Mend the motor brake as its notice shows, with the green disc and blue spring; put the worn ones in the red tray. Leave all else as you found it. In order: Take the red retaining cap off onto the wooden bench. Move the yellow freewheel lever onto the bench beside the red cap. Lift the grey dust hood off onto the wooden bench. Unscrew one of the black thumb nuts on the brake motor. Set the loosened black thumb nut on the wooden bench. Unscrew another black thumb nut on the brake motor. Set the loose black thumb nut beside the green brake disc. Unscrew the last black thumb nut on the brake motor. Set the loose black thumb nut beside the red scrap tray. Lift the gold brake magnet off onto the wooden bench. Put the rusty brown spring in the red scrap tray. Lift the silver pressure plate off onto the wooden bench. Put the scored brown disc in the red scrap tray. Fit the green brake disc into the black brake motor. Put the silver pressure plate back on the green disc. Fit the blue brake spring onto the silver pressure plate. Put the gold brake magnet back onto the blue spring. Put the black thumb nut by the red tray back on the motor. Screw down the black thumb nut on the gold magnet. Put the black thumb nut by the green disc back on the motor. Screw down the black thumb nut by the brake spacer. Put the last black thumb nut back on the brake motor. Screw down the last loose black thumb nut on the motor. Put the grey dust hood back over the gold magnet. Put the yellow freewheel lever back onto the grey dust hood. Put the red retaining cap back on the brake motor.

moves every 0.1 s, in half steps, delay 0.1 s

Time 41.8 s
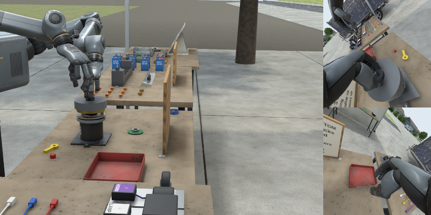C515 R430569590500600500577500436033t517522623i526571625m506572625r487541567e319511598 L426595654500600499496501600027t516476623i525432625m506432625r487460559e411531766

L498424500r500499498e490476503
L500420504
L509436527
L515462553
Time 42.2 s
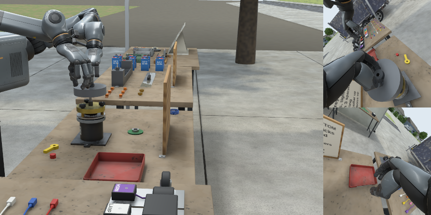C515 R430569590500600500577500436033t517522623i526571625m506572625r487541567e319511598 L426579654500600499496501600027t516476623i525432625m506432625r487458557e409526767

L524490578
L529514594e475510571
L527544590502500500500
L521568576
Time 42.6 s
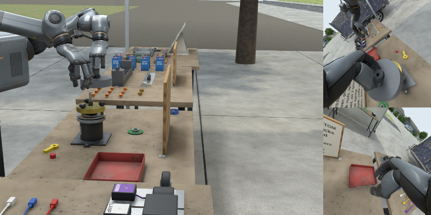C515 R430569590500600500577500436033t517522623i526571625m506572625r487541567e319511598 L431576670500600499496501600027t516476623i525432625m506432625r487458556e405527780

L518580567
L520584562
L520584562502500502500
L518586561e487518527
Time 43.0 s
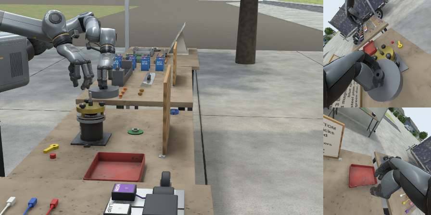C515 R430569590500600500577500436033t517522623i526571625m506572625r487541567e319511598 L436593685500600499496501600027t516476623i525432625m506432625r487458556e400533791

L516588559e488518523
L515588555e492520519
L515584549
L512574537
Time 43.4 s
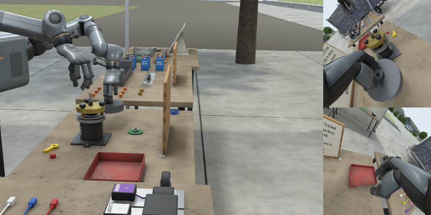C515 R430569590500600500577500436033t517522623i526571625m506572625r487541567e319511598 L439612698500600500496500600027t516476623i525432625m506432625r487458556e398537796

L506556522
L501534508t504478494i499513496r500499500
L500514500
hold
